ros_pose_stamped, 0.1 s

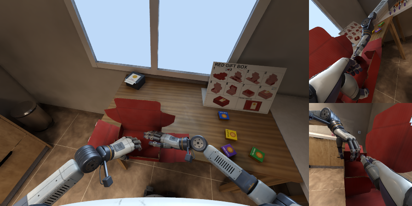R 363 -11 39, -21 56 -80, 59 72 35, 29, tips 55 104 74, 27 143 97, 4 153 101, -18 145 97, -40 124 84. L 340 104 77, 15 -20 -97, -57 79 -24, 53, tips 15 -12 125, 21 -80 125, 4 -80 126, -12 -80 121, -27 -82 109. Base. Head 0 50. Camera 125 0 709, 64 0 -76, 0 -100 0
right_pose: {position: {x: 0.3630, y: -0.0113, z: 0.0390}, orientation: {x: -0.272, y: -0.908, z: -0.253, w: 0.193}}
right_gripper: {position: 0.0293}
right_thumb: {thumb_x: 0.0552, thumb_y: 0.1038, thumb_z: 0.0741}
right_index: {index_x: 0.0268, index_y: 0.1430, index_z: 0.0974}
right_middle: {middle_x: 0.0038, middle_y: 0.1533, middle_z: 0.1015}
right_ring: {ring_x: -0.0176, ring_y: 0.1447, ring_z: 0.0974}
right_little: {little_x: -0.0396, little_y: 0.1244, little_z: 0.0836}
left_pose: {position: {x: 0.3403, y: 0.1042, z: 0.0771}, orientation: {x: -0.305, y: 0.944, z: -0.116, w: 0.039}}
left_gripper: {position: 0.0534}
left_thumb: {thumb_x: 0.0153, thumb_y: -0.0116, thumb_z: 0.1245}
left_index: {index_x: 0.0212, index_y: -0.0798, index_z: 0.1251}
left_middle: {middle_x: 0.0041, middle_y: -0.0802, middle_z: 0.1258}
left_ring: {ring_x: -0.0121, ring_y: -0.0802, ring_z: 0.1213}
left_little: {little_x: -0.0272, little_y: -0.0821, little_z: 0.1090}
base: {forward: 0.0000, left: 0.0000, turn_left: 0.000}
head: {pan: 0.000, tilt: 0.872}

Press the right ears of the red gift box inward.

right_pose: {position: {x: 0.3584, y: -0.0115, z: 0.0293}, orientation: {x: -0.277, y: -0.903, z: -0.245, w: 0.220}}
right_gripper: {position: 0.0297}
right_index: {index_x: 0.0269, index_y: 0.1432, index_z: 0.0973}
right_middle: {middle_x: 0.0039, middle_y: 0.1533, middle_z: 0.1014}
right_ring: {ring_x: -0.0181, ring_y: 0.1449, ring_z: 0.0972}
right_little: {little_x: -0.0426, little_y: 0.1170, little_z: 0.0915}
left_pose: {position: {x: 0.3462, y: 0.0992, z: 0.0782}, orientation: {x: -0.305, y: 0.945, z: -0.116, w: 0.039}}
left_gripper: {position: 0.0510}
left_thumb: {thumb_x: 0.0149, thumb_y: -0.0141, thumb_z: 0.1244}
left_index: {index_x: 0.0213, index_y: -0.0803, index_z: 0.1256}
left_middle: {middle_x: 0.0039, middle_y: -0.0798, middle_z: 0.1254}
left_little: {little_x: -0.0274, little_y: -0.0823, little_z: 0.1090}
base: {forward: 0.0001, left: 0.0000, turn_left: 0.000}
